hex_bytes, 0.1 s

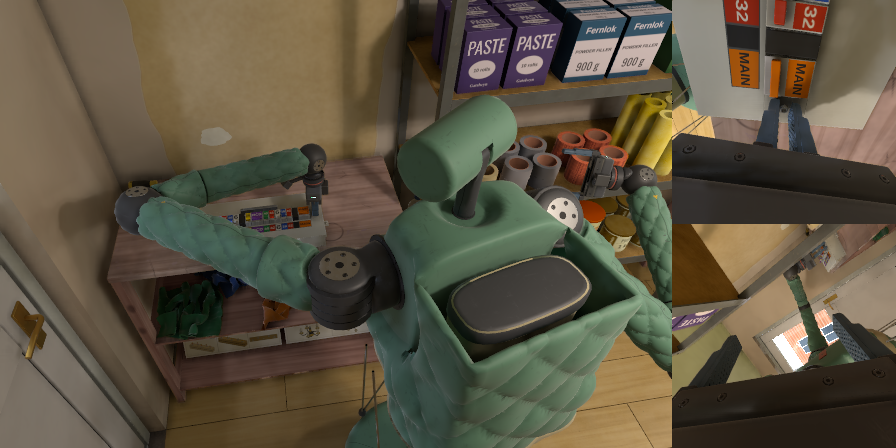R 615 867 1057, -99 -5 13, -10 92 -37, 110. L -89 1071 1135, 0 100 0, -3 0 100, 12. Base. Camera 1139, -2 71 71, 100 2 0

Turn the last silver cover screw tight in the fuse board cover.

8008008008008008000008098008077FF802779FEE800800800
